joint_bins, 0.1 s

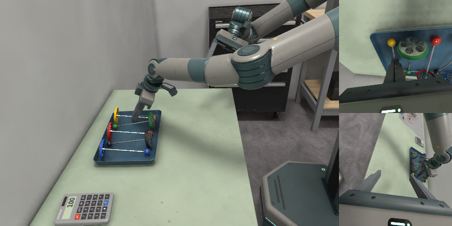R joints 50 17 -59 122 -136 79 -23, 542 117 161, 34 63 -70, 87 9 49, 105. L joints 71 31 -84 63 -117 51 -130, 867 257 30, 51 -10 -85, -14 97 -20, 4. Torso joints 777. Camera 508 1147 609, 20 -83 -52, -98 -19 -7

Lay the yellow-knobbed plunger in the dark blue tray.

128 128 128 128 128 128 128 209 128 128 128 127 128 128 128 33 128
